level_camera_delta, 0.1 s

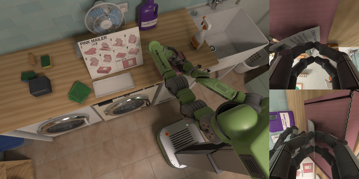R 350 1012 604, -32 59 74, 23 81 -54, 0, tips 18 -6 146, 18 6 147, -18 5 146, -18 -7 146. L 322 1007 672, 74 64 21, -28 0 96, 0, tips 19 5 146, 18 -8 146, -18 -5 146, -18 8 146. Base. Camera 2021, 2 93 36, 100 -2 0

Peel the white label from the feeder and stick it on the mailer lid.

R500500500t500505497i500493497m500494497r500506497 L501515500500500500500t500498499i500503498m500504499r500497498 B500500500
